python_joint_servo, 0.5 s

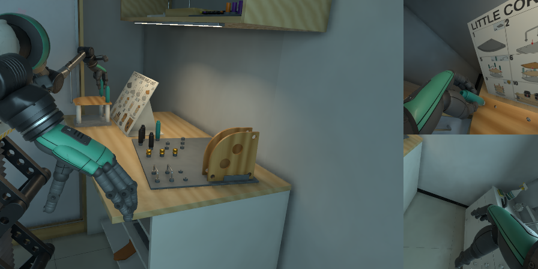R joints -4 54 42 103 64 -87 -12, 401 -548 1035, 0 0 -100, 100 0 0, 96, tips 15 -12 123, 21 106 124, 4 106 125, -13 107 122, -28 104 102. L joints 5 51 71 65 19 -74 -5, 195 863 982, 2 5 -100, -41 -91 -5, 14, tips 14 -31 124, 24 -60 125, 6 -61 125, -11 -43 56, -22 -42 51. Torso joints 301. Base. Camera 494 -1023 1303, 14 95 -29, 99 -12 8
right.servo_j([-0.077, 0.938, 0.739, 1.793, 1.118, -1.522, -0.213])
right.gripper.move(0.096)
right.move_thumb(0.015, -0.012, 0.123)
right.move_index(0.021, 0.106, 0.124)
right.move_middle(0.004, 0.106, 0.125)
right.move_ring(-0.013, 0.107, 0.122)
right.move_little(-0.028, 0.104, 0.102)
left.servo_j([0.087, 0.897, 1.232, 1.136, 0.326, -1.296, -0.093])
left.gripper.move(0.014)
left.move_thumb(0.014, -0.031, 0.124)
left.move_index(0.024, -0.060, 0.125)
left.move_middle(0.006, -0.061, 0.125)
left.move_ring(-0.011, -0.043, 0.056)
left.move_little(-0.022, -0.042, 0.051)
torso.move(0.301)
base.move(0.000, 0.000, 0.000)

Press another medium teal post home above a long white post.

left.servo_j([0.087, 0.887, 1.230, 1.130, 0.324, -1.279, -0.095])
left.gripper.move(0.000)
left.move_thumb(0.015, -0.043, 0.121)
left.move_index(0.023, -0.055, 0.123)
left.move_middle(0.006, -0.055, 0.122)
left.move_ring(-0.011, -0.044, 0.056)
left.move_little(-0.021, -0.042, 0.051)
